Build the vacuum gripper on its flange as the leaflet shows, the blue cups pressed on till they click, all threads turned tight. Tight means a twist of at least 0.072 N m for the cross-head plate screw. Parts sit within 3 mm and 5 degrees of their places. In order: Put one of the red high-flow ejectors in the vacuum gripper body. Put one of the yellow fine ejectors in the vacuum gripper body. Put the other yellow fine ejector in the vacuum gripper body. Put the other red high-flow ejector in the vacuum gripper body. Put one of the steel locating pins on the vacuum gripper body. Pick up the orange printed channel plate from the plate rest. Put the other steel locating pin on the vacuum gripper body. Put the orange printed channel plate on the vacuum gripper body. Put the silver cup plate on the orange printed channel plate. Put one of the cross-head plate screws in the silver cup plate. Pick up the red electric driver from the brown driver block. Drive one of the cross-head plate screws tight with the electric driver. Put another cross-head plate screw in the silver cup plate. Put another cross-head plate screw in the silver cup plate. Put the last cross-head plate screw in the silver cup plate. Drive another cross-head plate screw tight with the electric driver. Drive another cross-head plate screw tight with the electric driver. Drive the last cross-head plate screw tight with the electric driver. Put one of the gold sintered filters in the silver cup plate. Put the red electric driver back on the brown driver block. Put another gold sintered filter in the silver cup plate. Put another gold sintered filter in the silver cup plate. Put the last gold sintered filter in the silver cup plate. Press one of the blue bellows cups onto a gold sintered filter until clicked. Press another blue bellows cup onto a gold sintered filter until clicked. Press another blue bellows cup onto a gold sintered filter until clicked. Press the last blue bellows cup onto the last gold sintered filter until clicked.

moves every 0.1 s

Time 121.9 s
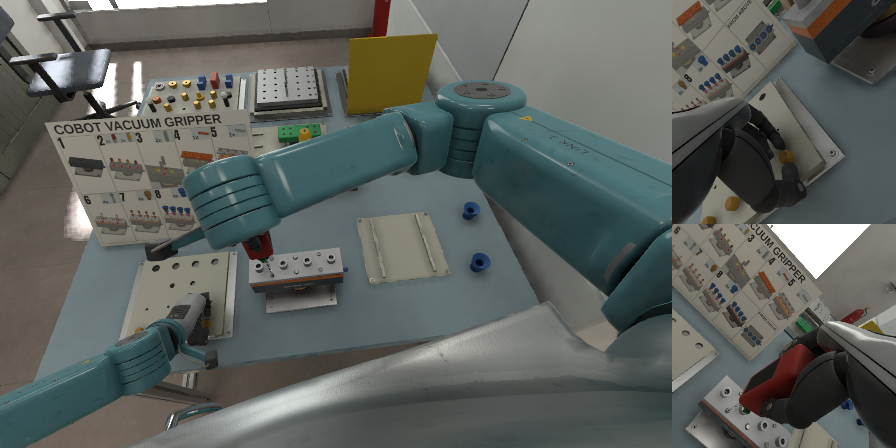C556 R468603317499600498478501598035t513520624i524570625m507571625e540558324 L431665297500600500513500401011t518472606i518434608m506457574e385584229 E483556

Rt509542484m499479492
R501506500
Rt514542483i497481494m498477491
hold
Rt519542484i497482495
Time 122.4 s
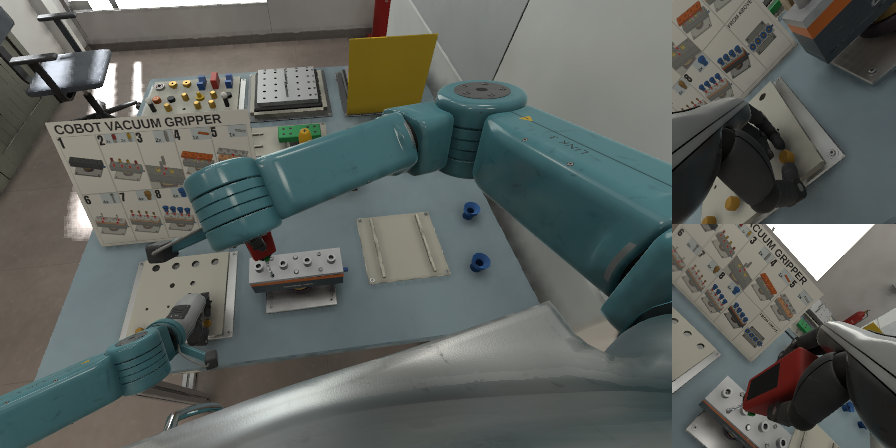C556 R467603317498600499477501597034t506521623i524568624m509572625e540558324 L431665297500600500513500401011t518472606i518434608m506457574e385584229 E483556

Rt522542483i497483495m496476490
Rt523543483
Rt524543482
hold
Rt526543482
